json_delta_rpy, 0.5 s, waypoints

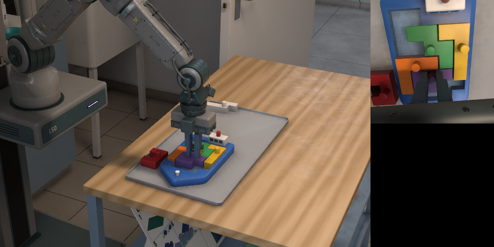R 618 -20 48, 1 0 -100, 100 5 1, 12. Base. Camera 1289 -1291 885, -43 78 -46, 88 48 0

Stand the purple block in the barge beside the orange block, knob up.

{"arm": {"position": {"x": -0.3, "y": -0.2, "z": -2.0}, "rotation": {"roll": -0.2, "pitch": 0.5, "yaw": -0.6}, "grip": 0.20}, "base": {"forward": -0.2, "left": 0.0, "turn_left": 0.0}}
